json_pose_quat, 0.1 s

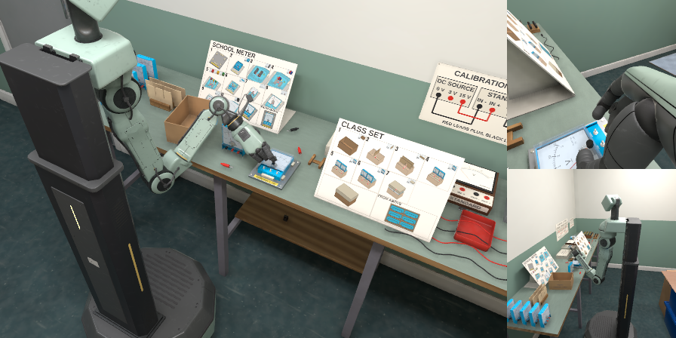R 438 -344 898, 45 -44 -77, -67 -74 3, 29, tips 19 23 138, 20 91 139, 8 52 85, -14 49 77. Base. Camera -662 -858 1947, 64 34 -68, 49 -87 2
{"arm": {"position": [0.438, -0.344, 0.898], "rotation": [0.134, 0.880, -0.334, 0.309], "gripper": 0.029, "thumb": [0.019, 0.023, 0.138], "index": [0.020, 0.091, 0.139], "middle": [0.008, 0.052, 0.085], "ring": [-0.014, 0.049, 0.077]}, "base": [0.000, 0.000, 0.000]}

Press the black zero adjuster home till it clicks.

{"arm": {"position": [0.441, -0.320, 0.925], "rotation": [0.148, 0.858, -0.316, 0.378], "gripper": 0.038, "thumb": [0.018, 0.017, 0.139], "index": [0.020, 0.095, 0.140], "middle": [0.008, 0.052, 0.089], "ring": [-0.014, 0.048, 0.079]}}
